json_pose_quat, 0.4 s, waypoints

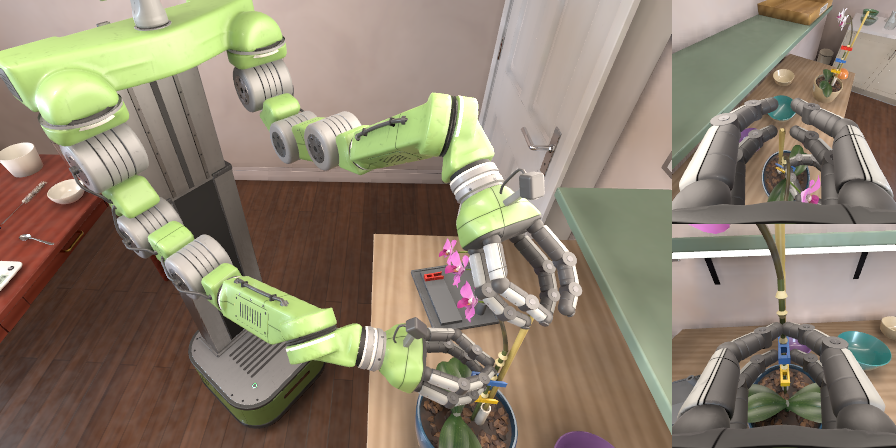R 811 -49 270, 81 54 -23, 56 -83 0, 0, tips 18 -8 146, 18 5 146, -18 13 147, -18 -14 147. L 842 -38 443, 79 -40 -47, -45 -89 1, 13, tips 18 15 147, 18 -14 147, -18 -15 147, -18 15 146. Base. Camera 851 -373 826, -51 53 -68, 75 66 -5
{"right": {"position": [0.811, -0.049, 0.270], "rotation": [0.181, -0.750, -0.228, -0.593], "gripper": 0.000, "thumb": [0.018, -0.008, 0.146], "index": [0.018, 0.005, 0.146], "middle": [-0.018, 0.013, 0.147], "ring": [-0.018, -0.014, 0.147]}, "left": {"position": [0.842, -0.038, 0.443], "rotation": [0.121, 0.835, -0.197, 0.500], "gripper": 0.013, "thumb": [0.018, 0.015, 0.147], "index": [0.018, -0.014, 0.147], "middle": [-0.018, -0.015, 0.147], "ring": [-0.018, 0.015, 0.146]}, "base": [0.000, 0.000, 0.000]}

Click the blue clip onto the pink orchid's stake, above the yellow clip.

{"right": {"position": [0.812, -0.047, 0.270], "rotation": [0.181, -0.750, -0.228, -0.594], "thumb": [0.018, -0.007, 0.145], "index": [0.018, 0.003, 0.145], "middle": [-0.018, 0.008, 0.145], "ring": [-0.018, -0.009, 0.145]}, "left": {"index": [0.018, -0.015, 0.147]}}
